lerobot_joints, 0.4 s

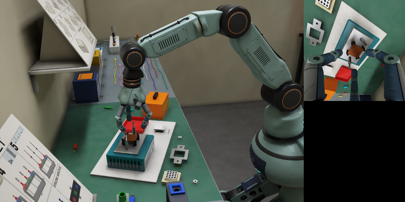R joints -8 22 77 -4 67 29, 549 64 958, 7 -3 -100, 94 -34 7, 66, tips 0 -41 146, 36 20 146, -36 21 146. Torso joints 151. Base. Camera 558 987 1469, -8 -90 -42, -99 11 -4
{"j1.pos": -7.8, "j2.pos": 21.8, "j3.pos": 76.8, "j4.pos": -3.9, "j5.pos": 66.5, "j6.pos": 28.8, "grip.pos": 47, "thumb_x.pos": 0.0, "thumb_y.pos": -41.4, "thumb_z.pos": 146.5, "index_x.pos": 35.7, "index_y.pos": 20.2, "index_z.pos": 146.0, "middle_x.pos": -35.6, "middle_y.pos": 20.6, "middle_z.pos": 146.4, "t1.pos": 151.4, "forward.pos": 0.0, "left.pos": 0.0, "turn_left.pos": 0.0}

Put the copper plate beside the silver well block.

{"j1.pos": -7.6, "j2.pos": 23.4, "j3.pos": 80.7, "j4.pos": -4.1, "j5.pos": 60.6, "j6.pos": 29.0, "grip.pos": 47, "thumb_x.pos": 0.0, "thumb_y.pos": -41.1, "thumb_z.pos": 146.5, "index_x.pos": 35.8, "index_y.pos": 20.2, "index_z.pos": 146.1, "middle_x.pos": -35.4, "middle_y.pos": 20.0, "middle_z.pos": 146.7, "t1.pos": 151.4, "forward.pos": 0.1, "left.pos": 0.0, "turn_left.pos": 0.0}
